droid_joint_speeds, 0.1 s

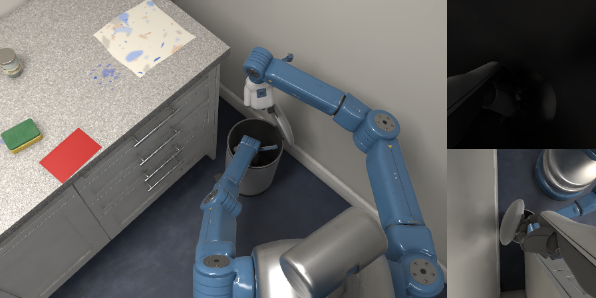R joints 82 5 -78 69 -110 100 52, 847 65 646, 67 1 -74, -73 -19 -66, 0, tips 47 111 134, 41 156 172, 7 57 91, -14 53 83, -31 53 77. L joints 41 0 -47 29 28 -49 37, 773 45 90, -37 -17 -91, -91 -13 39, 2, tips 21 -52 177, 34 -74 178, 8 -77 177, -14 -57 93, -30 -55 84. Torso joints 24. Camera -135 283 2102, 45 -4 -89, -2 -100 4

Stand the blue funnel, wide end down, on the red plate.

[0.00, 0.00, 0.00, 0.00, 0.00, 0.00, 0.00, 1.00, 0.000, 0.000, 0.000, 0.000, 0.000, 0.000, 0.000, 0.000, 0.000, 0.000, 0.000, 0.000, 0.000, 0.000, 0.000, 0.00, 0.00, 0.00, 0.00, 0.00, 0.00, 0.00, 1.00, 0.000, 0.000, 0.000, 0.000, 0.000, 0.000, 0.000, 0.000, 0.000, 0.000, 0.000, 0.000, 0.000, 0.000, 0.000, 0.000]
